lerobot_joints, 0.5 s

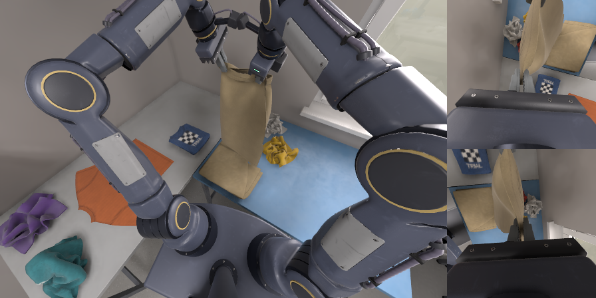R joints -55 34 -18 59 -17 77 -37, 513 56 1284, 45 10 -89, 87 -28 41, 8. L joints 15 20 42 65 -25 80 -80, 542 187 1285, 38 -27 -89, -90 10 -42, 6. Torso joints 554. Base. Camera 41 24 1555, 53 18 -83, 32 -95 0
{"right_j1.pos": -54.6, "right_j2.pos": 33.7, "right_j3.pos": -18.2, "right_j4.pos": 58.7, "right_j5.pos": -17.5, "right_j6.pos": 76.6, "right_j7.pos": -37.4, "right_grip.pos": 7, "left_j1.pos": 15.4, "left_j2.pos": 19.9, "left_j3.pos": 42.3, "left_j4.pos": 64.9, "left_j5.pos": -24.8, "left_j6.pos": 80.3, "left_j7.pos": -80.5, "left_grip.pos": 6, "t1.pos": 553.9, "forward.pos": 0.0, "left.pos": 0.0, "turn_left.pos": 0.0}

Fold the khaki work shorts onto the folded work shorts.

{"right_j1.pos": -54.9, "right_j2.pos": 32.9, "right_j3.pos": -18.3, "right_j4.pos": 62.8, "right_j5.pos": -18.0, "right_j6.pos": 73.5, "right_j7.pos": -36.3, "right_grip.pos": 5, "left_j1.pos": 17.2, "left_j2.pos": 19.0, "left_j3.pos": 42.1, "left_j4.pos": 68.8, "left_j5.pos": -23.9, "left_j6.pos": 77.0, "left_j7.pos": -80.8, "left_grip.pos": 4, "t1.pos": 554.0, "forward.pos": 0.0, "left.pos": 0.0, "turn_left.pos": 0.0}
